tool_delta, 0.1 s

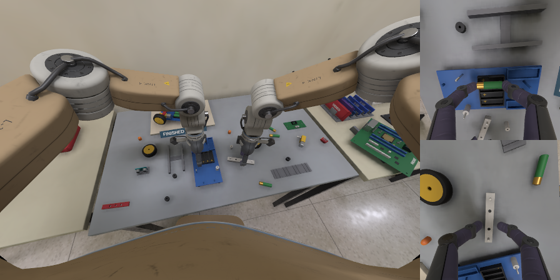R 136 532 289, 0 100 -1, -16 -1 -99, 26, tips 0 -22 146, 0 21 146. L -48 521 289, 0 100 0, -17 0 99, 43, tips 0 29 146, 0 -30 146. Base. Head 0 54. Camera 1373, 0 81 58, 100 0 0

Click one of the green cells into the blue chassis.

R500500500500500500499t500500500i500500500 L502502501500501499486t500484495i500525492 B500500500 E501500
